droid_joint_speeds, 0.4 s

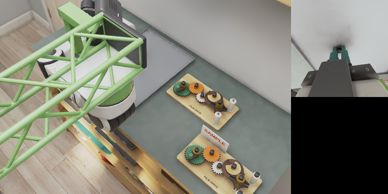R joints -92 73 94 89 -73 -86 4, 684 337 838, 0 0 -100, -3 -100 0, 15. Torso joints 404. Base. Camera 50 -431 1916, 42 43 -80, 70 -71 -2

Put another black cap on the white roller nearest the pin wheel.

[0.02, 0.06, -0.07, 0.10, -0.06, -0.10, -0.09, 1.00, 0.000, 0.000, 0.000, 0.000]
